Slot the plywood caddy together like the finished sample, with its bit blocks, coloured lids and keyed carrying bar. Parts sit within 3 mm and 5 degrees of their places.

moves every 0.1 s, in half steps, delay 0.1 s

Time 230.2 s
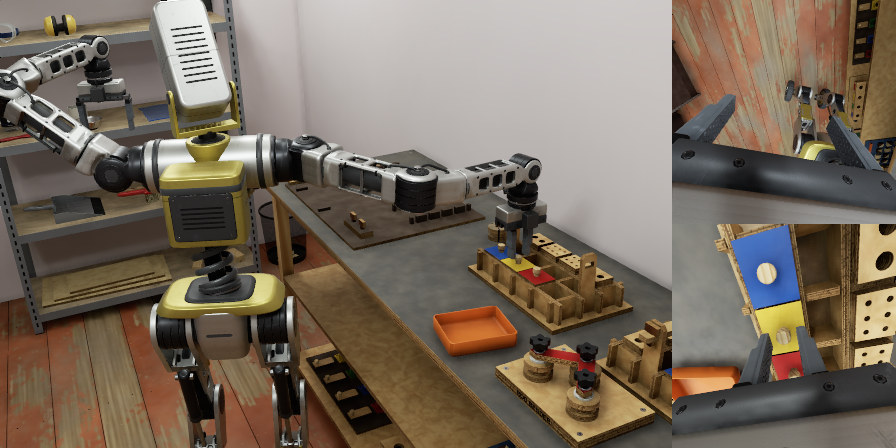C524 R597696626499600499592501539030e533639592 L338630702500600500600500502110e305588639

R498414500
R500418500
R500438500
R500460500
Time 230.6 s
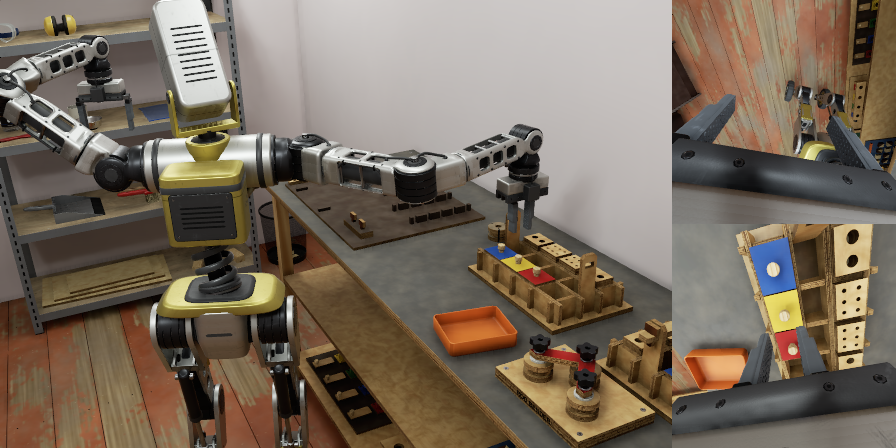C524 R596679626500600500592500539030e533634592 L338630702500600500600500502110e305587639

R500482500
hold
hold
R502500500
hold
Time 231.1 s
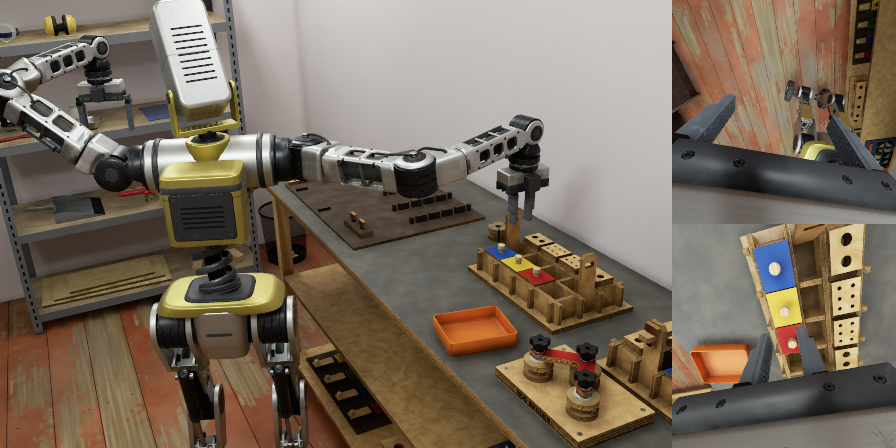C524 R596675626499600499592501539030e534631593 L338630702500600500600500502110e305587639

B503500502
B511500509
B523500519
B536501529
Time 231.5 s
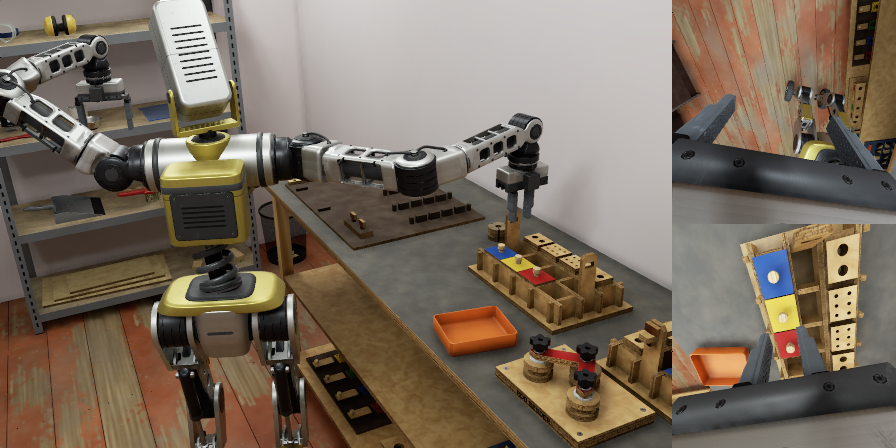C524 R596675631499600500591501541030e534631596 L337630703500600500600500504110e305587640

R500500508 L498502504 B547502537
B555502544
R498500504 B560502549
B564503552
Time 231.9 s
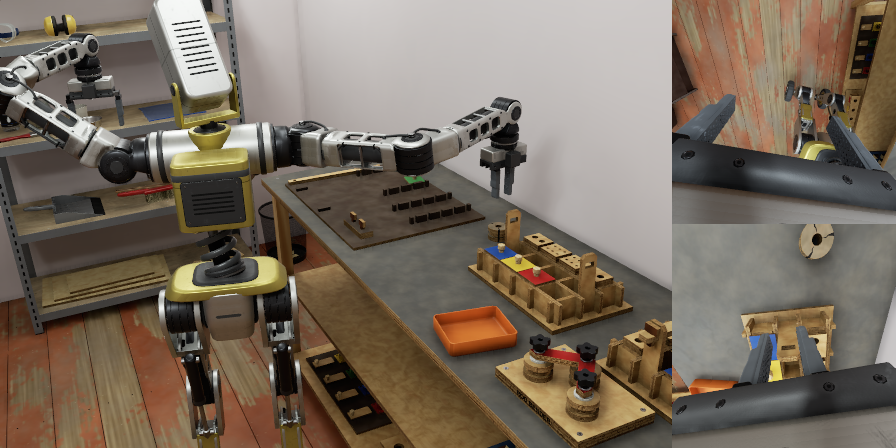C524 R593675673500600500586501551030e535631627 L326630714500600500599500516110e302588646

B565504553
B564503552
B560503548
B554502543
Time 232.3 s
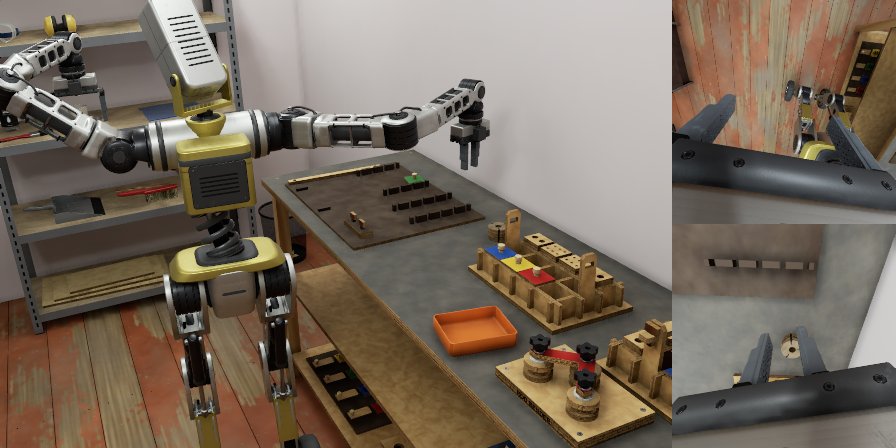C524 R582675722500600499578501563030e530631672 L313630725500600500596500529110e297588655

B545502537
B535501529
B524501520
R502500496 B512500510
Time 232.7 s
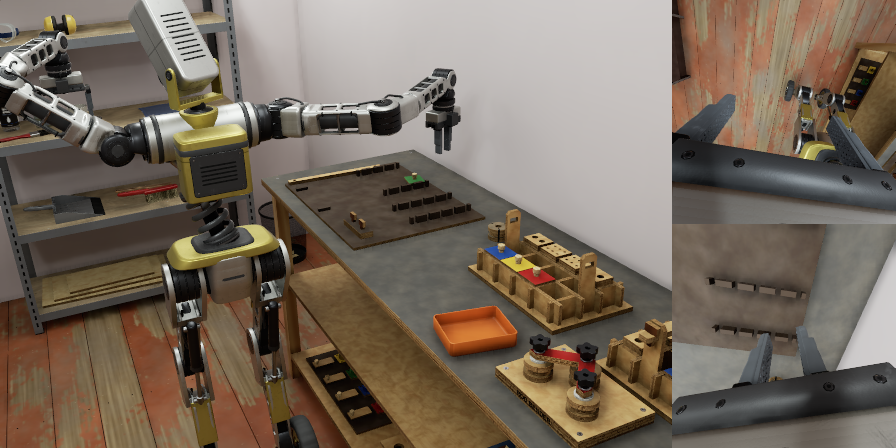C524 R567675762500600499570501572030e523631705 L299630733500600500592500540110e293588661

R502500494 L502498498
hold
L502500500
hold
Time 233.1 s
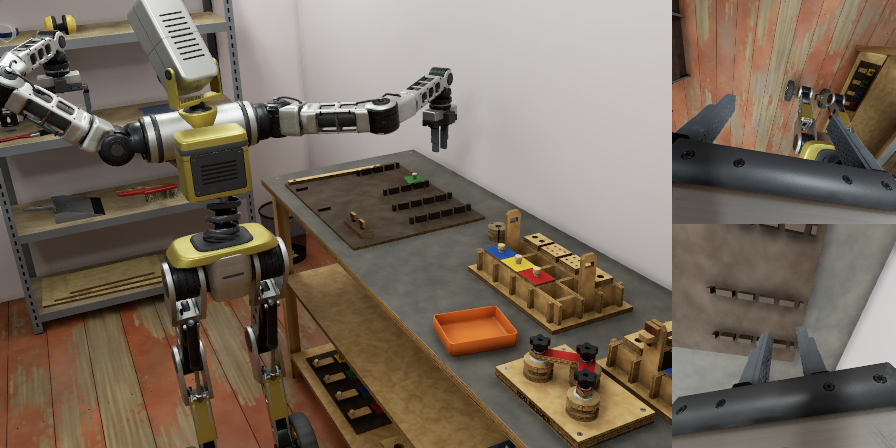C524 R566675764500600499569501572030e521631709 L299630733500600500591500541110e292587662

hold
hold
R495510516500506500506
R486520537500514500500
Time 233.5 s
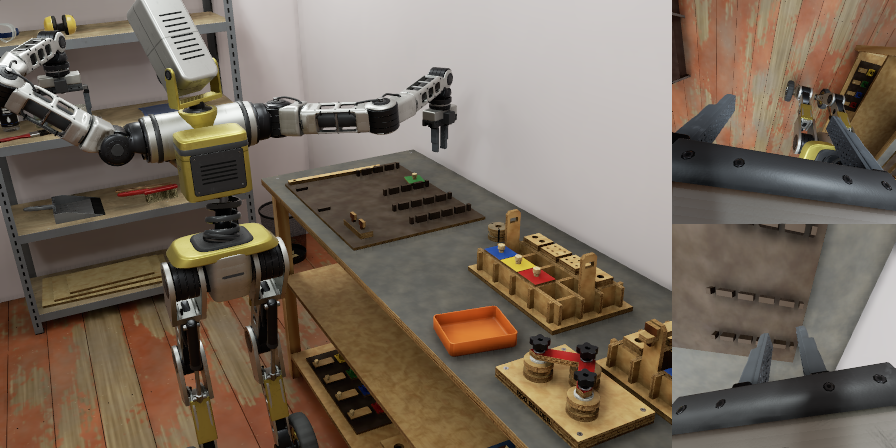C524 R566675764500600499569501572030e521631709 L299630733500600500591500541110e292587662

R477534563500524500500
R472544581500532500500
R467550592500536500500e509518561
R465552596502538500500e506520566 Le500504500
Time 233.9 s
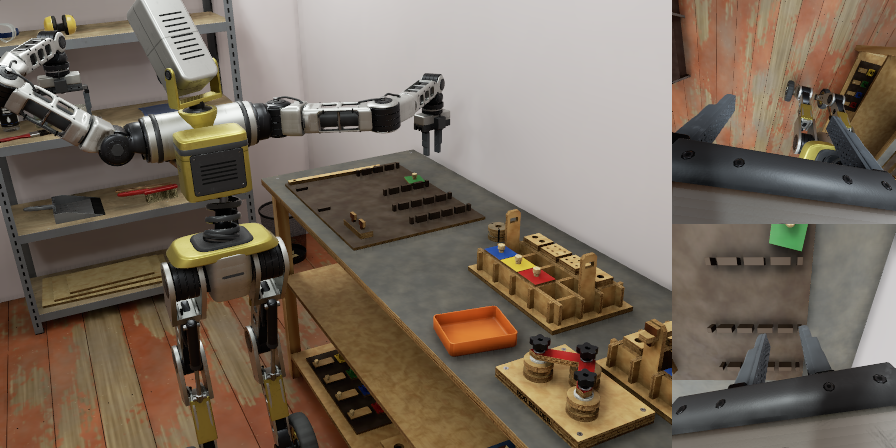C524 R561682777500600499580501560036e522633717 L298630733500600500591500541110e292587662

R465554596502538498500e502516570
R467556592500538498500
R471558585500534500500
R476558573502528500500
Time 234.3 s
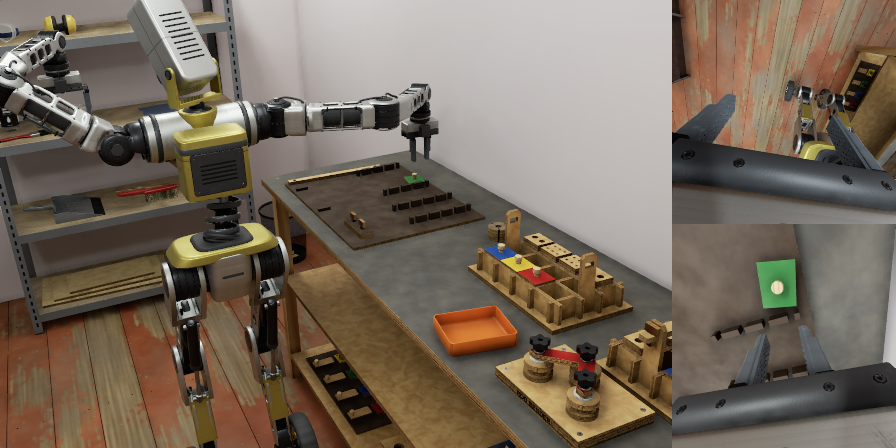C524 R553695799500600499595500532036e523636732 L298630733500600500591500541110e292588663

R483550547502518500500
R491538524502510500500
R498520508
hold
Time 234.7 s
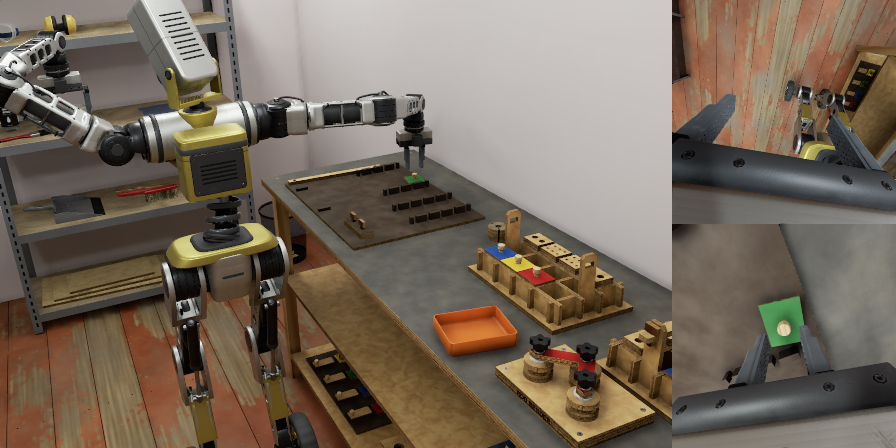C524 R550705808500600500598500521036e522636743 L298630733500600500591500541110e292588663

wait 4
R500500498
hold
hold
hold
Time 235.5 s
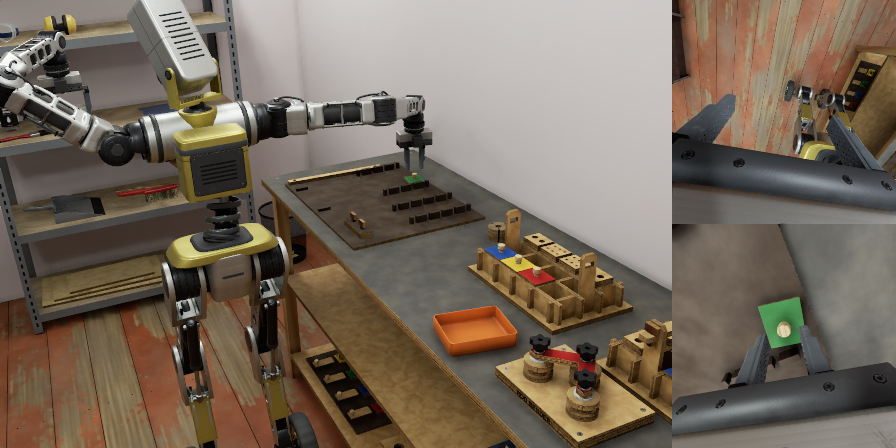C524 R550705808500600500598500521036e522636743 L298630733500600500591500541110e292588663

R500512498498500500500
R500524496
R500534498
R500538500
